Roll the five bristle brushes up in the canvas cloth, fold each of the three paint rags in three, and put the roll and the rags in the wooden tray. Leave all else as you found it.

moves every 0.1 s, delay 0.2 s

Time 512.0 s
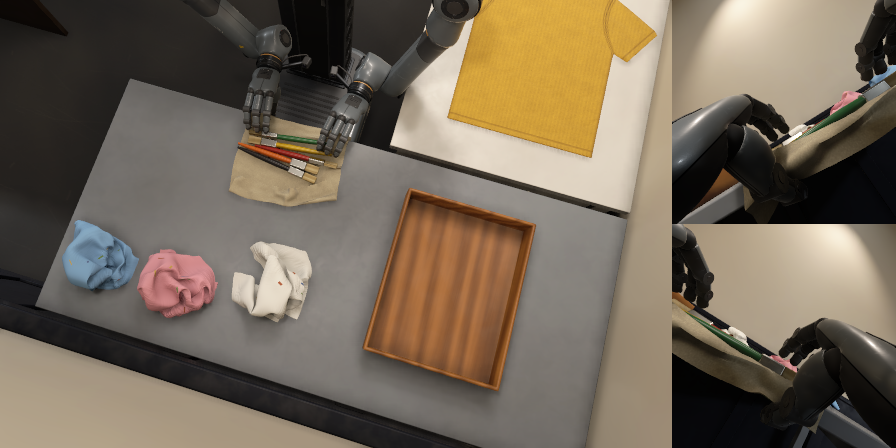C578 R459789373491553416487415448066t516505624i527588624m506588624r484588621e410719443 L496790361462553424518585550067t516495624i527412625m506412624r484412621e560710408

R502496506 L502496506
R502496505 L501495505
R501495503 L500494504
R500493502 L500493502
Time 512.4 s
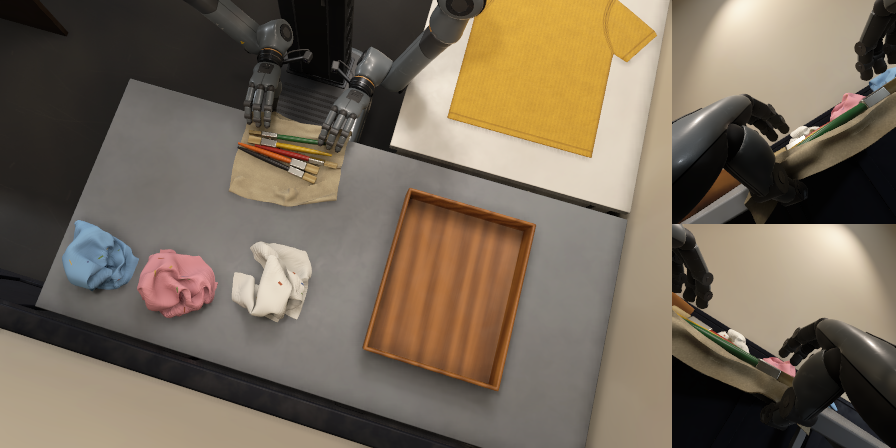C578 R460787376491553416487415448066t516505624i527588624m506588624r484588621e408719443 L497788364462553424518585550067t516495624i527412625m506412624r484412621e563708409

R500492501 L500493501t501499500
R500493500 L500493501t500499500
R500493500 L500493501
R500494501 L501494500
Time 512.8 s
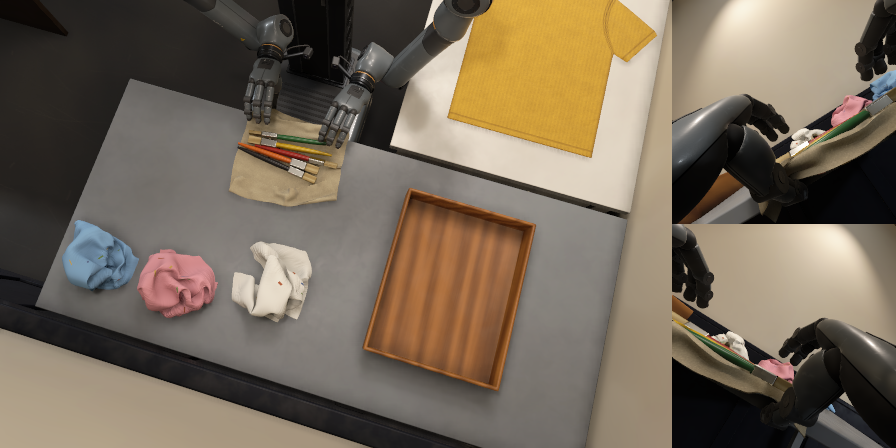C578 R460784377490553416487415448066t516505624i527588624m506588624r484588621e405719443 L497785365462553424518585550067t517495624i527412625m506412624r484412621e565707409

R500495501 L500495500
hold
L500499500
hold
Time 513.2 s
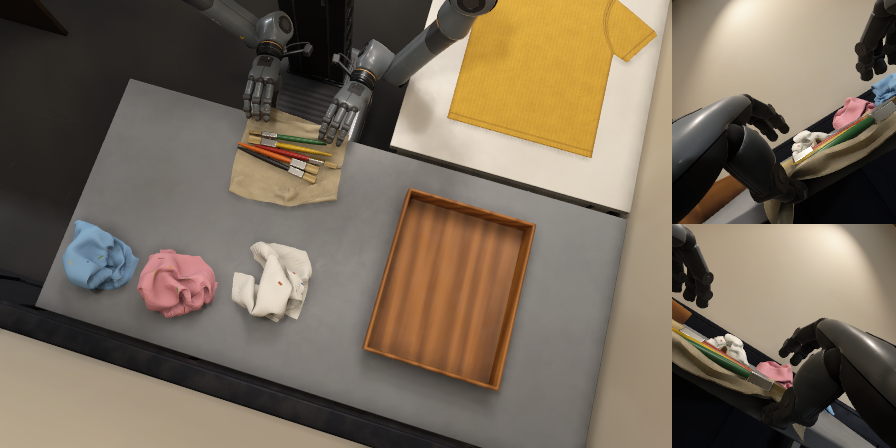C578 R460781377491553416487415448066t516505624i527588624m506588624r484588621e403718443 L497783365462553424518585550066t517495624i527412625m506412624r484412621e567705409

hold
R501501500t500503500i500496500m500497500r500497500 L500501500t500498500i500503500m500503500r500503500
R501501501t500505500i499494500m500495500r500495500 L500502501t500495500i500505500m500505500r500505500
R500502502m500495500r500495500 Lm500505500
R500502502t500505500i499495500m500495500r500495500 L501502502t500496500i500505500m500505500r500505500
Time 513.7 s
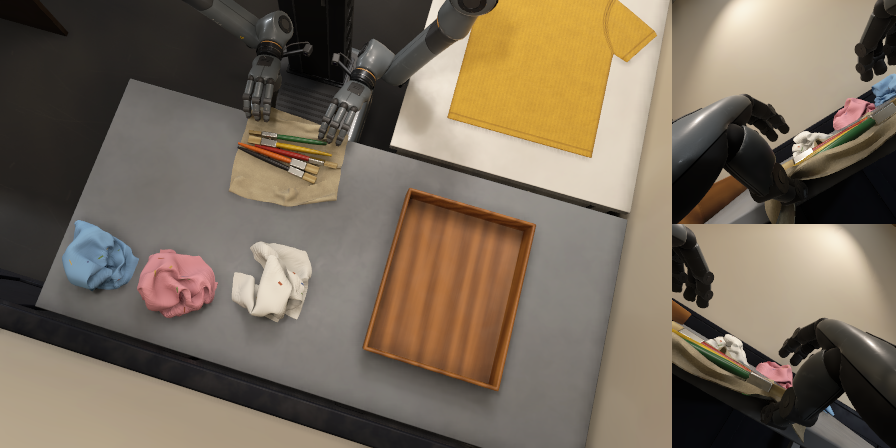C578 R460781377491553416487415448065t516506624i527587624m506587624r484588621e403718443 L497783365462553424518585550066t517494624i527413625m506412624r484413621e567705409

R500502501t500504500i500495500m500495500r500495500 Lt500496500i500505500m500505500r500505500
R501502501t500504500i500495500m500495500r500495500 L500502501t500496500i500505500m500505500r500505500
R501502502t500504500i500495500m500495500r500495500 L500502501t500496500i500505500m500505500r500505500
Rt500504500i500495500m500495500r500495500 L500502502t500496500i500505500m500505500r500505500
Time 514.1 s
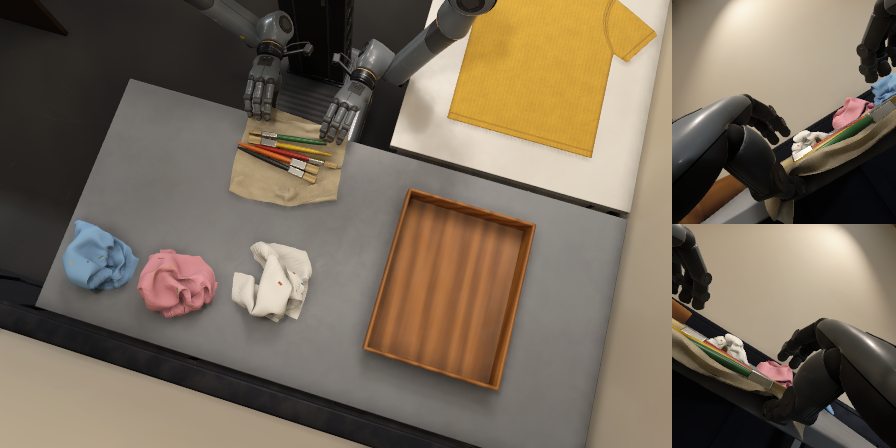C578 R460782378490553416487415449052t516512624i527580625m506581624r484581621e404719443 L497783366462553424518585550054t517489624i527419625m506419624r484419621e567706409

R500502501t500504500i500495500m500495500r500495500 L500502502t500496500i500505500m500505500r500505500
R500502501t500504500i500495500m500495500r500495500 L501502501t500496500i500505500m500505500r500505500
R500502502t500504500i500496500m500495500r500495500 L501502501t500496500i500505500m500505500r500505500
R500502502t500504500i500496500m500495500r500495500 Lt500496500i500505500m500505500r500505500
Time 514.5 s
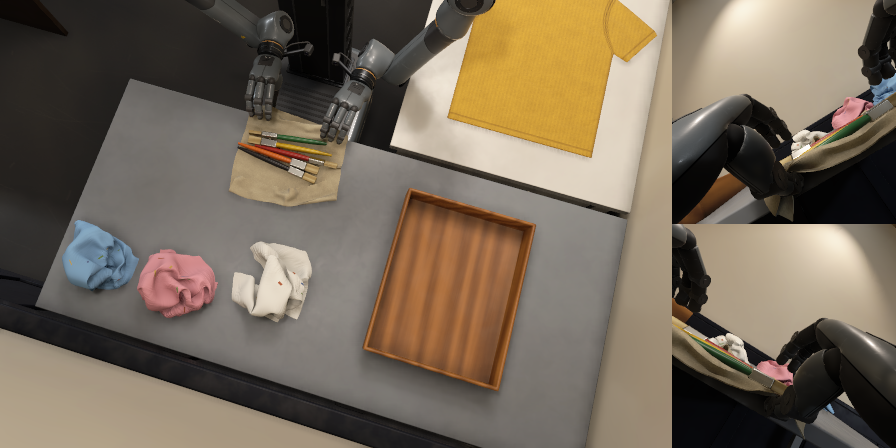C578 R460783378490553416487415448041t517516624i526574625m506575624r485575621e405719444 L497784367462553424518585550043t517485624i526425625m506425624r485425621e566706410

Rt500504500i500496500m500495500r500496500 L500502501t500495500i500505500m500505500r500505500
R500502501t500505500i500496500m500495500r500496500 L501502501t500495500i500505500m500505500r500505500
R500502501t500505500i500496500m500495500r500496500 L501502502t500499500i500505500m500505500r500505500
R501502502t500505500i500496500m500495500r500496500 Lt500501500i500505500m500505500r500505500
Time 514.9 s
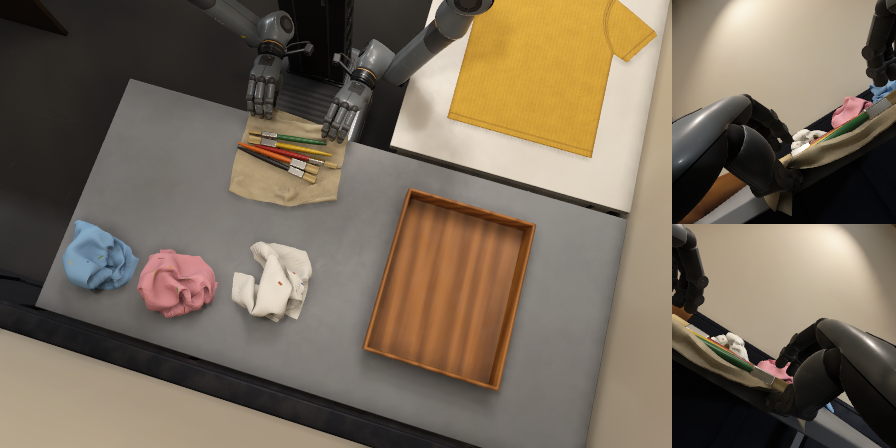C578 R460784379491553416487415448032t517520624i526569625m506569624r485569621e405719444 L498785367462553424518585550034t517481624i526431625m506430624r485431621e565707410

R501502502t500505500i500496500m500495500r500496500 L500502501i500505500m500505500r500505500
R500502501t500505500i500495500m500495500r500496500 L500502501i499505500m500505500r500505500
R500502501t500505500i500495500m500495500r500496500 L500502502i499505500m500505500r500505500
R500502502t500505500i500495500m500495500r500496500 L500502502i499506500m500505500r500505500
